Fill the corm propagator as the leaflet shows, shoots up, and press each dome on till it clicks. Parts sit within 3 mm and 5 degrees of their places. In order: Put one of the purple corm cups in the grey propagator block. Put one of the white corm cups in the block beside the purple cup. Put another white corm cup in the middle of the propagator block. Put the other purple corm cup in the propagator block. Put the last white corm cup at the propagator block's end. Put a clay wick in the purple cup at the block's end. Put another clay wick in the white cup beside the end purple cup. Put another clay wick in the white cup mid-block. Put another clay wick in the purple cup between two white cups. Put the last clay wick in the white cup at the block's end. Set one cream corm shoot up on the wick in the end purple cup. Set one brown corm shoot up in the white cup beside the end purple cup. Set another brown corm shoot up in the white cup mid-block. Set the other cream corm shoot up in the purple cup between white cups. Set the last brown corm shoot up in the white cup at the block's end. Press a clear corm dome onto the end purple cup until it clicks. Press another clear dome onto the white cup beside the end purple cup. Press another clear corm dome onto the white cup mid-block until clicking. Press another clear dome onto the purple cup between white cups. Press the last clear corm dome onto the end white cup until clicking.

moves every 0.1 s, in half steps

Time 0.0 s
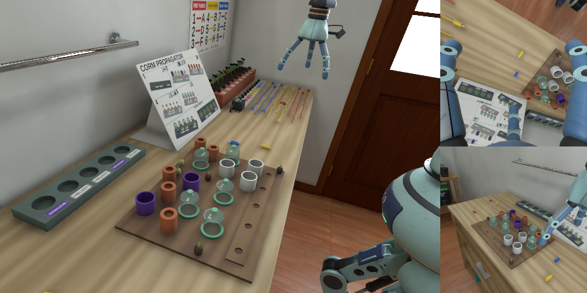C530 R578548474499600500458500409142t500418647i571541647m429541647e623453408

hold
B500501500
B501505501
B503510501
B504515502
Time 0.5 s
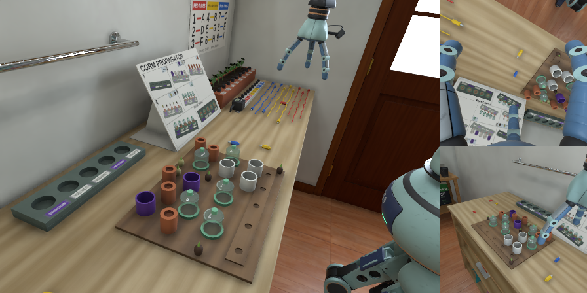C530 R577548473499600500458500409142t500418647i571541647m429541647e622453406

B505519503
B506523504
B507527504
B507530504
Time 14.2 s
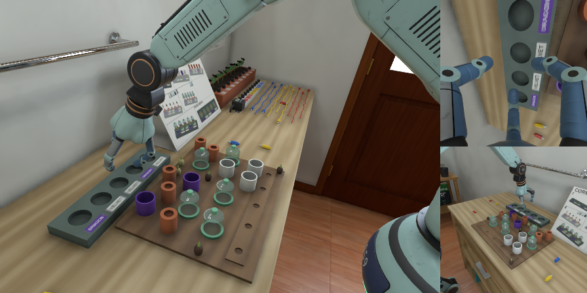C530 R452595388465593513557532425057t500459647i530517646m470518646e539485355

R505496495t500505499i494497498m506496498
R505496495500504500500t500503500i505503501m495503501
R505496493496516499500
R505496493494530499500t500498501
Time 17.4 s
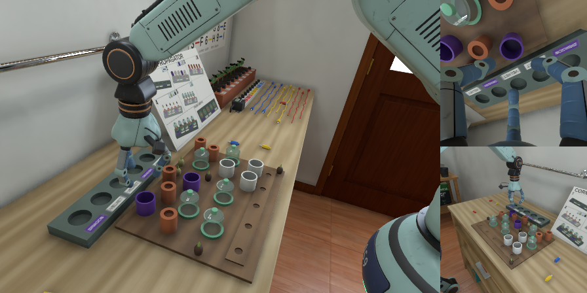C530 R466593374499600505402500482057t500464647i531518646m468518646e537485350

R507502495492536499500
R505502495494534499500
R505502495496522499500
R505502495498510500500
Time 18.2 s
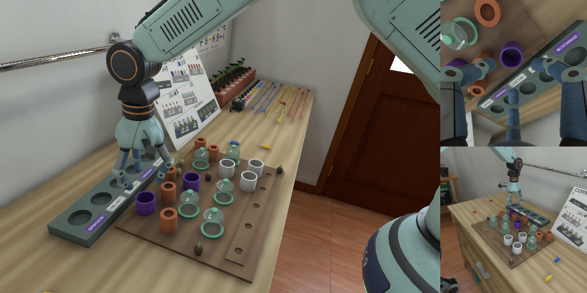C530 R468595371500600500400500507057t500464647i531518646m468518646e537485350

R503504496
R502504498
R500504500
R500504500
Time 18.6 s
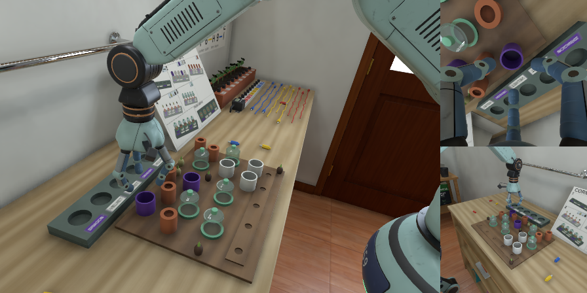C530 R468596371500600500400500507057t500464647i531518646m468518646e537485350

R500504500
hold
R500502500
R500502500
R500502500
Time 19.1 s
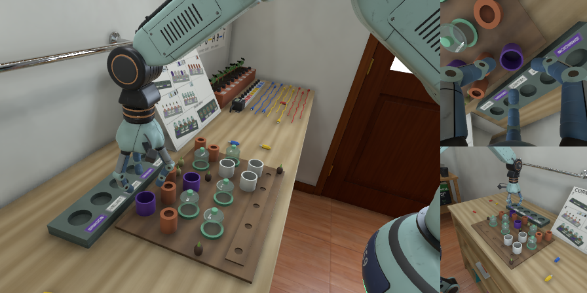C530 R468596371500600500400500507057t500464647i531518646m468518646e537486350

R500502500
hold
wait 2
R502516502
R503532505
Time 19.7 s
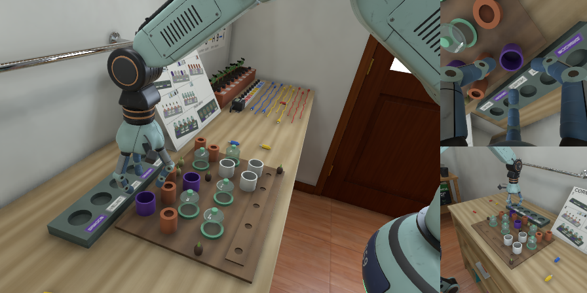C530 R468598371500600500400500507057t500464647i531518646m468518646e537486351

R503544507
R501548504
R500546502
R500540500
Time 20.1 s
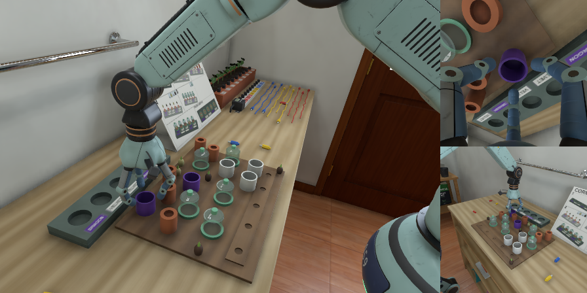C530 R469607372500600500400500507057t500464647i531518646m468518646e534492352

R500532500
R500520500
R502510500
hold
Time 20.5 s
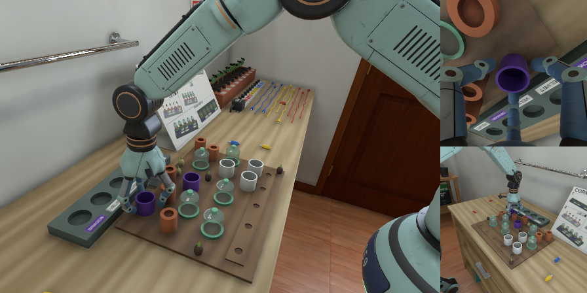C530 R469612372500600500400500507057t500464647i531518646m468518646e532494352

R500500500
hold
Rt500505500i496498500m504498500
hold
Rt500505500i496498500m504498500
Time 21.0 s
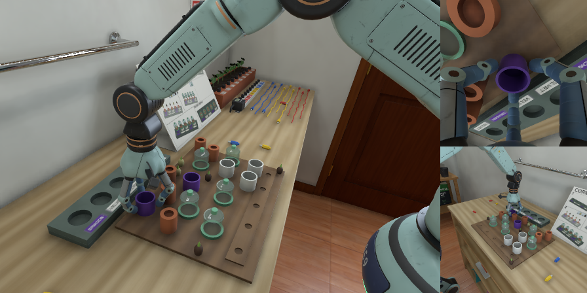C530 R469612372500600500400500507049t500468647i528516646m471517646e532494352

Rt500505500i496498500m504498500
Rt500505500i496498500m504498500
Rt500505500i496497500m504498500
Rt500499500i501500500m504497500
Rt500503499i497497499m503498499
Rt500507497i492495497m507496497
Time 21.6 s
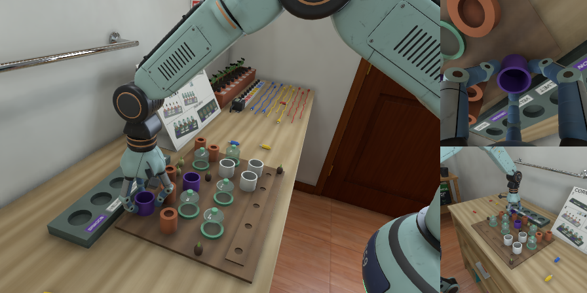C530 R469612372500600500400500507043t500471647i526515647m475515647e532494352

Rt500511496i487493495m510494496
hold
R500492500t500509497
R500484500i489492496
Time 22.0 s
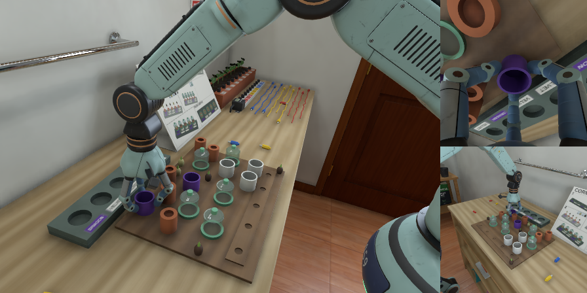C530 R469612372500600500400500507041t500472646i525515646m475514646e532494352

R500474500
R500464500498500500500
R498456500
R496454499
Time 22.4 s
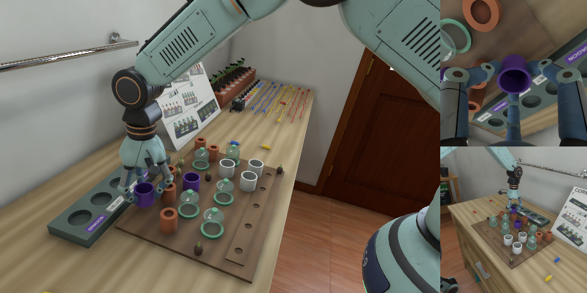C530 R469604372500600500400500507040t500472646i525515646m475514646e535490352

R490458497500496500500
R483464493500492500500
R471472490500480500500
R460476484500468500500
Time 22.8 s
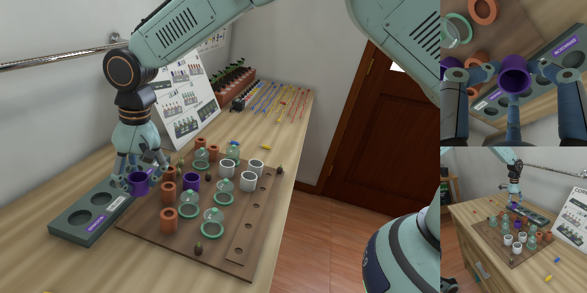C530 R465596371500600500400500499040t500472646i525515646m475514646e535488350

R451484478500462500500
R445490477500460500500
R441496477500460500500
R441500475500460500500
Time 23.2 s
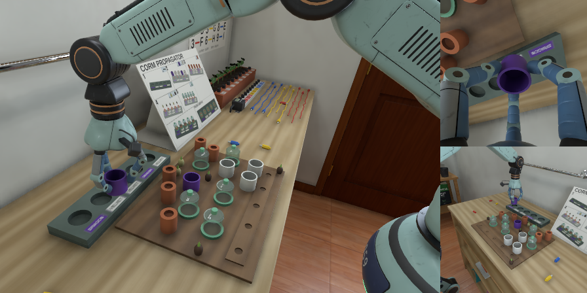C530 R453594366500600500404500470040t500472646i525515646m475514646e530496348

R443502477500462500500
R447502478500462502500
R454506481500462502500
R460508484500464500500
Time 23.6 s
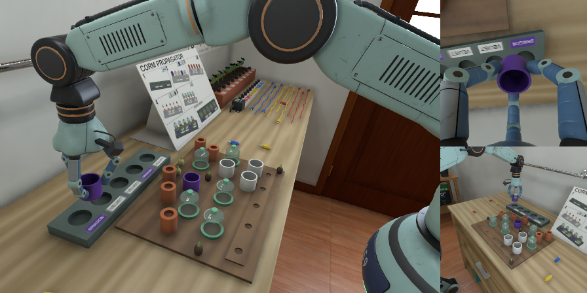C530 R442594361500600500417500444040t500472646i525515646m475514646e524509345

R468510487500474500500
R475512490500488502500
R487512494500496502500
R496512497
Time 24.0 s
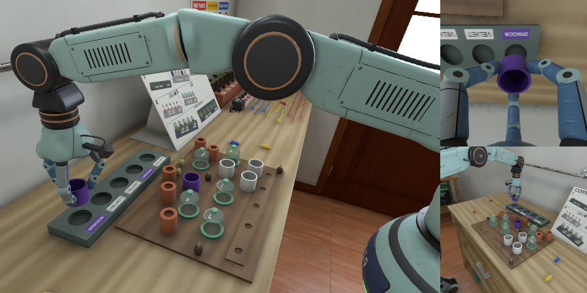C530 R437597359500600500425500434040t500472646i525515646m475514646e521520344

Ri490491495m510495496
hold
hold
R500512498
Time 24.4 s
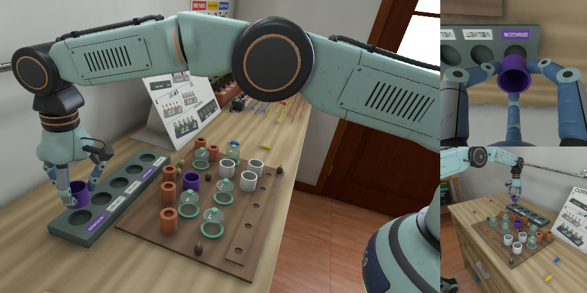C530 R437598359500600500425500434040t500472646i525514646m476514646e521520344

R501524496
R501534496
R500534498
R500534498i489493496
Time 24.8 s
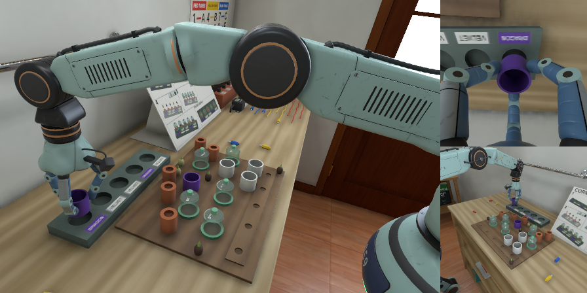C530 R437604358500600500425500434040t500472646i525514646m476514646e520523344

R500530500
R500526500
R500522500
R500518500
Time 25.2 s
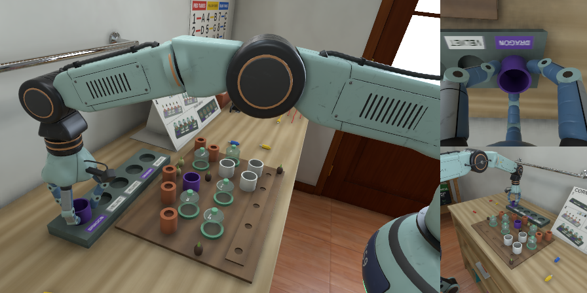C530 R437610358500600500425500434040t500472646i525514646m476514646e520526344

R500514500
hold
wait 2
Rt500504499i494496498m505497499
Rt500499500i499500500m501500500
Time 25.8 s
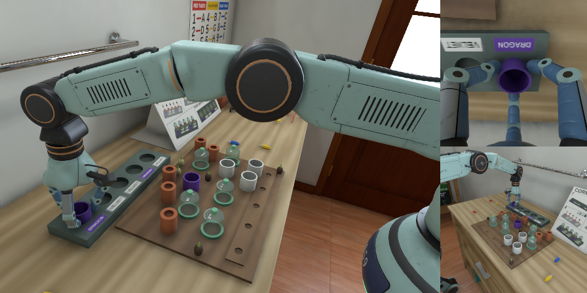C530 R437611358500600500425500434041t500472646i525515646m476514646e520527344

Rt500498500i502501500m498501500
Rt500496500i504502500m496502500
Rt500493500i506503500m494503500
hold
Ri503502500
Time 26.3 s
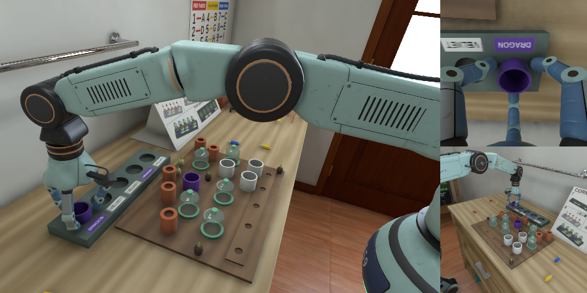C530 R437611358500600500425500434055t500464647i531518647m470518646e520527344

Rm498501500
R500492500
R500474500
R502456502
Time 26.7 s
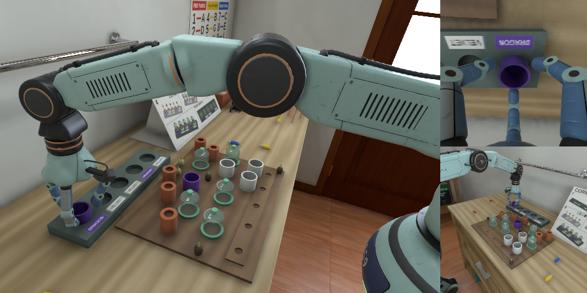C530 R437608358500600500425500434057t500464647i532519647m469518646e520525344

R509444507
R526442518500502500500
R547452535500506500500
R567468549500510500500
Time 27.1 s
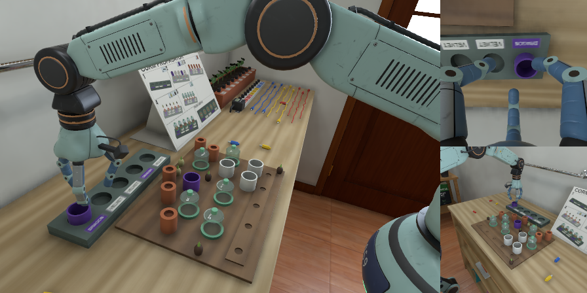C530 R444597364499600500423499436057t500464647i532519647m469518646e524509346

R580482557500512498500
R584490561500514498500
R587496564498516498500
R587500564500514498500
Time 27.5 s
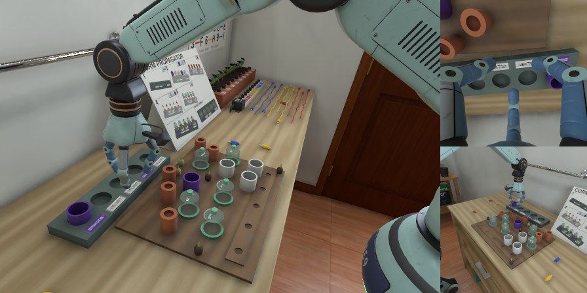C530 R463595377500600500416500445057t500464647i532519647m469518646e533492353

R586500561500514498500
R586498561500514500500
R587498564500514500500
R585500563500516498500
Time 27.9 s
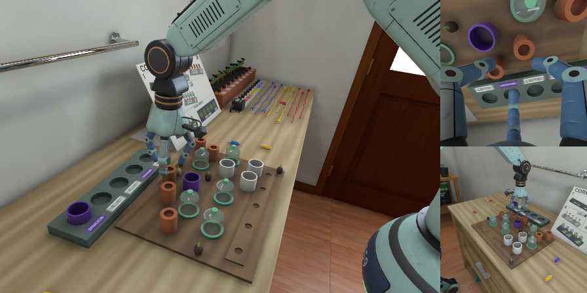C530 R482595391499600500411499454057t500464647i532519647m469518646e543482359

R585500563500516498500
R586500561500514498500
R586500561500514498500
R586500561500514498500
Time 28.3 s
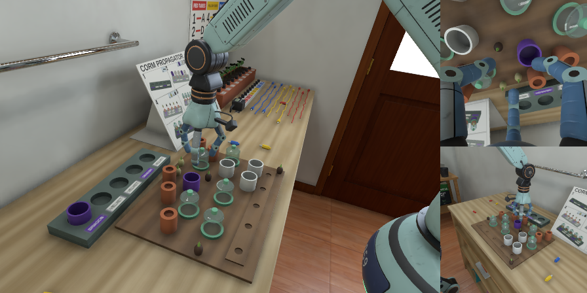C530 R500596404500600500406500465057t500464647i532519647m469518646e552476365

R584502561500514498500
R576504556500514500500
R567508549500514500500
R548512533500510498500
